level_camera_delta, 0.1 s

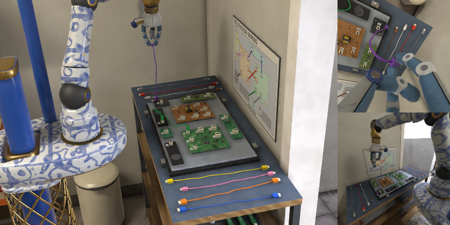R -119 726 1933, -6 98 16, -11 -17 98, 21, tips 0 28 102, 14 5 151, -13 4 151. Base. Camera 1053, -3 49 87, 100 6 0

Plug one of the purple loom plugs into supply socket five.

R499500504496530500485i490499496m510499497
